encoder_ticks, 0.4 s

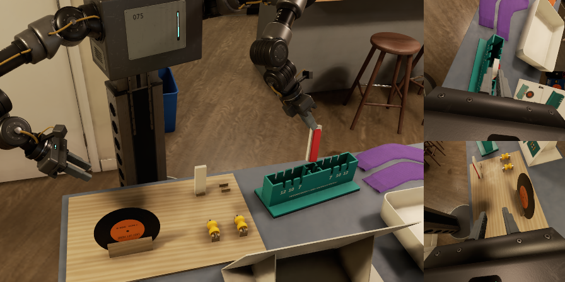R joints 33 74 -24 110 -70 22 -129, 450 -378 232, 22 67 -71, 95 -31 0, 34. L joints 114 13 -132 99 -77 -6 77, 603 287 242, 34 47 -81, 94 -14 30, 10. Torso joints 766. Base. Camera 1293 -547 956, -66 44 -61, 54 84 3
2424,2895,1778,3303,1247,2297,579,34,3350,2195,543,3172,1177,1975,2922,10,766,0,0,2048

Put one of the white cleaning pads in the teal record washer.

2424,2895,1777,3303,1247,2297,579,34,3334,2193,540,3167,1182,1962,2926,0,766,0,0,2048
